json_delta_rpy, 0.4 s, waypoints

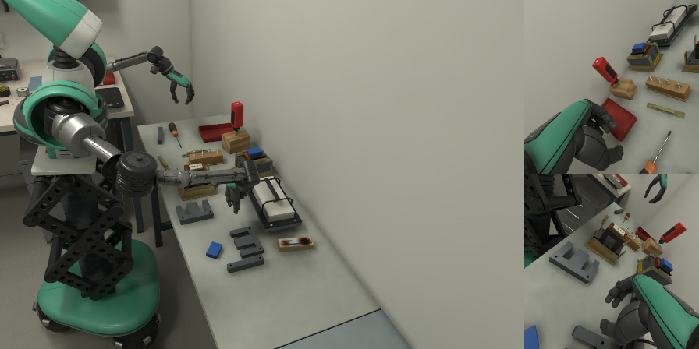R 510 -302 98, 1 -8 -100, -8 99 -8, 27, tips 15 26 124, 23 68 125, 6 68 126, -10 40 66, -21 39 60. L 406 325 192, 1 -1 -100, -96 30 -1, 29, tips 15 -25 124, 21 -69 126, 4 -69 125, -12 -70 122, -28 -72 109. Base. Camera 256 -1304 1005, 26 76 -59, 96 -26 8

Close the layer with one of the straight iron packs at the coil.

{"right": {"position": {"x": 0.6, "y": -4.8, "z": -2.6}, "rotation": {"roll": 0.4, "pitch": 0.1, "yaw": 0.0}, "thumb": {"thumb_x": 0.3, "thumb_y": 0.4, "thumb_z": 0.3}, "index": {"index_x": 0.2, "index_y": 0.4, "index_z": 0.3}, "middle": {"middle_x": 0.0, "middle_y": 0.2, "middle_z": 0.1}, "ring": {"ring_x": 0.0, "ring_y": -0.1, "ring_z": 0.3}, "little": {"little_x": -0.1, "little_y": 0.0, "little_z": -0.1}}, "left": {"position": {"x": 0.7, "y": -5.4, "z": 1.6}, "rotation": {"roll": 0.4, "pitch": 0.1, "yaw": 0.0}, "thumb": {"thumb_x": 0.0, "thumb_y": -0.1, "thumb_z": 0.0}, "index": {"index_x": 0.0, "index_y": 0.1, "index_z": 0.0}, "middle": {"middle_x": 0.0, "middle_y": 0.1, "middle_z": 0.0}, "ring": {"ring_x": 0.0, "ring_y": 0.1, "ring_z": 0.0}, "little": {"little_x": 0.1, "little_y": -0.2, "little_z": 0.0}}, "base": {"forward": 12.7, "left": -92.3, "turn_left": 0.0}}
